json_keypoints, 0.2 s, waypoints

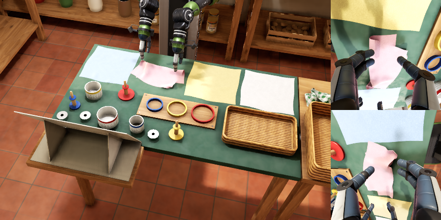R 391 -89 87, 20 0 -98, -98 0 -20, 51, tips 0 -35 146, 12 33 146, -12 33 146. L 431 88 81, 14 0 -99, 99 0 14, 50, tips 0 34 145, 12 -33 146, -12 -33 146. Base. Camera 1642 294 1187, -63 -13 -76, -23 97 1
{"right": {"points": [366.6, -89.3, 204.3, 425.4, -89.2, 93.8, 356.0, -89.2, 79.6], "thumb": [0.0, -34.5, 145.6], "index": [11.5, 33.3, 146.3], "middle": [-11.5, 33.5, 146.5]}, "left": {"points": [413.7, 87.6, 199.7, 465.4, 88.2, 85.9, 396.2, 87.9, 76.0], "thumb": [0.0, 34.1, 145.4], "index": [11.5, -33.4, 146.3], "middle": [-11.5, -32.6, 146.3]}, "base": [0.0, 0.0, 0.000]}

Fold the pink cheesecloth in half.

{"right": {"points": [366.4, -89.3, 204.2, 425.2, -89.2, 93.8, 355.9, -89.1, 79.5], "thumb": [0.0, -35.2, 145.5], "index": [11.5, 33.9, 146.6], "middle": [-11.5, 33.5, 146.4]}, "left": {"points": [453.2, 75.9, 193.7, 499.8, 76.8, 77.6, 429.3, 76.5, 70.9], "thumb": [0.0, 33.7, 145.5], "index": [11.5, -33.6, 146.8], "middle": [-11.5, -33.0, 146.2]}, "base": [0.1, 0.0, 0.000]}
